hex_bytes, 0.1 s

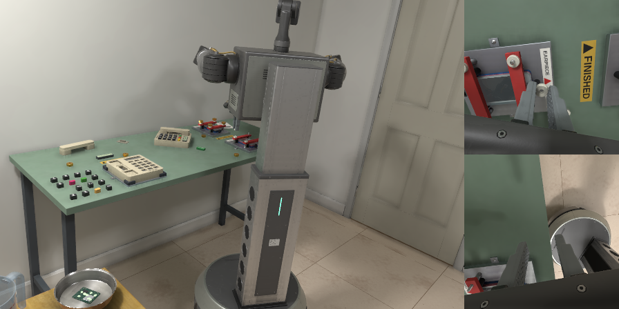R 342 596 2035, 0 100 0, 76 0 -65, 38. L 83 605 2058, 0 100 -1, -43 0 90, 17. Base. Camera 692, 4 35 94, 99 -10 0

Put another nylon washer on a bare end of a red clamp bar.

800800800800800800A826E87CF80F7F87F7816E6A800800800
